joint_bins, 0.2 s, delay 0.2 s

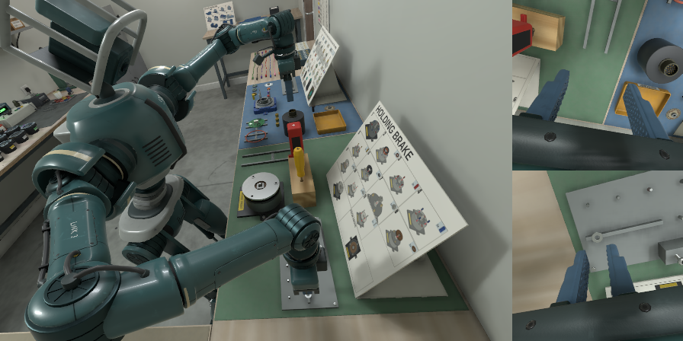R joints 100 50 -115 95 -84 72 -144, 486 -275 79, 0 1 -100, -12 99 1, 21. L joints 113 57 -97 101 -75 100 -128, 445 282 265, 0 0 -100, -12 99 0, 62. Torso joints 424. Base. Camera 526 -527 637, -24 73 -64, 97 14 -20

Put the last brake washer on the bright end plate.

119 126 126 124 123 120 128 50 128 128 128 128 128 128 128 145 128 128 128 128
